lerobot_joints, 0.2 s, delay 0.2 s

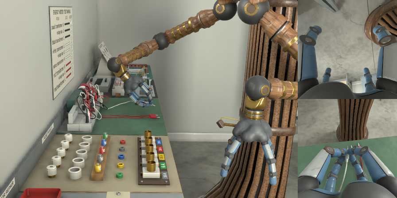R joints 40 64 -103 88 101 -101 14, 485 -146 71, -68 8 -73, 59 65 -48, 8, tips 0 -12 175, 12 0 176, 2 15 176, -16 -4 176. L joints -25 -54 67 129 48 -97 96, 158 598 51, 0 0 -100, 45 -89 0, 195, tips 0 110 179, 110 0 179, 0 -110 179, -110 0 179. Torso joints 459. Base. Camera 550 1700 576, -3 -97 -25, -100 3 3
{"right_j1.pos": 40.4, "right_j2.pos": 64.0, "right_j3.pos": -102.6, "right_j4.pos": 88.3, "right_j5.pos": 101.0, "right_j6.pos": -100.5, "right_j7.pos": 14.1, "right_grip.pos": 4, "right_thumb_x.pos": 0.0, "right_thumb_y.pos": -12.3, "right_thumb_z.pos": 175.2, "right_index_x.pos": 12.0, "right_index_y.pos": -0.3, "right_index_z.pos": 175.6, "right_middle_x.pos": 1.7, "right_middle_y.pos": 15.4, "right_middle_z.pos": 176.0, "right_ring_x.pos": -15.6, "right_ring_y.pos": -3.5, "right_ring_z.pos": 176.2, "left_j1.pos": -25.1, "left_j2.pos": -53.7, "left_j3.pos": 66.5, "left_j4.pos": 129.5, "left_j5.pos": 48.3, "left_j6.pos": -97.2, "left_j7.pos": 96.3, "left_grip.pos": 100, "left_thumb_x.pos": 0.0, "left_thumb_y.pos": 109.8, "left_thumb_z.pos": 178.8, "left_index_x.pos": 109.8, "left_index_y.pos": 0.0, "left_index_z.pos": 178.8, "left_middle_x.pos": 0.0, "left_middle_y.pos": -109.8, "left_middle_z.pos": 178.8, "left_ring_x.pos": -109.8, "left_ring_y.pos": 0.0, "left_ring_z.pos": 178.8, "t1.pos": 459.1, "forward.pos": 0.0, "left.pos": 0.0, "turn_left.pos": 0.0}

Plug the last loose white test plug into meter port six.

{"right_j1.pos": 42.8, "right_j2.pos": 67.8, "right_j3.pos": -100.3, "right_j4.pos": 91.5, "right_j5.pos": 98.5, "right_j6.pos": -100.8, "right_j7.pos": 13.1, "right_grip.pos": 0, "right_thumb_x.pos": 0.0, "right_thumb_y.pos": -0.6, "right_thumb_z.pos": 167.9, "right_index_x.pos": -8.9, "right_index_y.pos": -0.3, "right_index_z.pos": 160.7, "right_middle_x.pos": -0.3, "right_middle_y.pos": -7.2, "right_middle_z.pos": 161.2, "right_ring_x.pos": 6.6, "right_ring_y.pos": -0.4, "right_ring_z.pos": 162.0, "left_j1.pos": -25.0, "left_j2.pos": -53.7, "left_j3.pos": 66.5, "left_j4.pos": 129.5, "left_j5.pos": 48.3, "left_j6.pos": -97.1, "left_j7.pos": 96.3, "left_grip.pos": 100, "left_thumb_x.pos": 0.0, "left_thumb_y.pos": 109.8, "left_thumb_z.pos": 178.8, "left_index_x.pos": 109.8, "left_index_y.pos": 0.0, "left_index_z.pos": 178.8, "left_middle_x.pos": 0.0, "left_middle_y.pos": -109.8, "left_middle_z.pos": 178.8, "left_ring_x.pos": -109.8, "left_ring_y.pos": 0.0, "left_ring_z.pos": 178.8, "t1.pos": 459.2, "forward.pos": 0.0, "left.pos": 0.0, "turn_left.pos": 0.0}
